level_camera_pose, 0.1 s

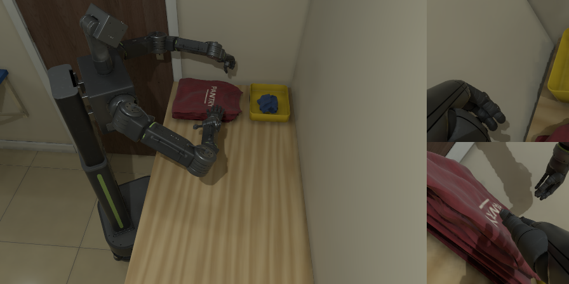R 6 1205 1165, 5 94 34, 14 -34 93, 25, tips 47 87 62, 22 120 82, 3 129 86, -14 122 82, -33 105 70. L 91 1091 1453, 5 100 6, -65 8 -76, 30, tips 12 -18 104, 18 -60 105, 3 -60 105, -10 -61 102, -23 -62 91. Base. Camera 1265, 0 76 65, 100 -1 0
R501801541505594534514466593025t500500500i500500500m500500500r500500500l500500500 L523773613505600506435508424030t500500500i500500500m500500500r500500500l500500500 B500500500

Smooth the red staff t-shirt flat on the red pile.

R501801556505594534516466593025i501501500r500499501 L523773613505600506435508424029l500500501
